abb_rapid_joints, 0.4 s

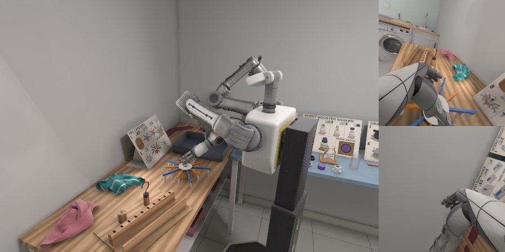R joints 90 10 47 131 -54 -98 65, 440 -543 653, 95 -30 8, -24 -88 -42, 104, tips 9 -10 133, 25 112 135, 7 113 135, -11 113 131. L joints 107 11 -117 103 -101 98 53, 524 72 160, 77 11 -63, 19 -98 5, 104, tips 9 10 133, 25 -113 135, 7 -112 136, -11 -112 132. Torso joints 774. Base. Camera -325 1138 893, 57 -74 -36, -79 -61 0
T_ROB_R: MoveAbsJ [90.0,10.0,47.2,130.9,-54.3,-97.9,64.9], vmax, fine, tool0;
T_ROB_R: g_MoveTo 103.7;
T_ROB_R: Set_thumb [8.8,-10.0,133.1];
T_ROB_R: Set_index [24.9,112.3,134.9];
T_ROB_R: Set_middle [6.5,112.7,135.3];
T_ROB_R: Set_ring [-11.4,113.1,131.3];
T_ROB_L: MoveAbsJ [106.8,10.6,-117.2,102.7,-101.5,97.8,52.6], vmax, fine, tool0;
T_ROB_L: g_MoveTo 103.7;
T_ROB_L: Set_thumb [8.7,10.4,132.9];
T_ROB_L: Set_index [24.8,-112.9,134.6];
T_ROB_L: Set_middle [6.6,-112.4,135.5];
T_ROB_L: Set_ring [-11.3,-111.8,131.7];
Set_torso [774.0];
Set_base [0.0,0.0,0.0];

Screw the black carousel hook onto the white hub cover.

T_ROB_R: MoveAbsJ [90.0,9.9,47.1,130.9,-54.4,-97.9,65.0], vmax, fine, tool0;
T_ROB_R: Set_thumb [8.8,-9.9,133.1];
T_ROB_R: Set_index [24.9,112.2,134.9];
T_ROB_L: MoveAbsJ [105.8,16.8,-115.5,101.0,-95.0,97.1,48.2], vmax, fine, tool0;
T_ROB_L: g_MoveTo 81.7;
T_ROB_L: Set_thumb [11.2,-3.3,133.8];
T_ROB_L: Set_index [24.7,-98.8,135.6];
T_ROB_L: Set_middle [6.5,-98.0,135.5];
T_ROB_L: Set_ring [-11.5,-101.1,131.6];
Set_base [0.1,0.0,0.0];
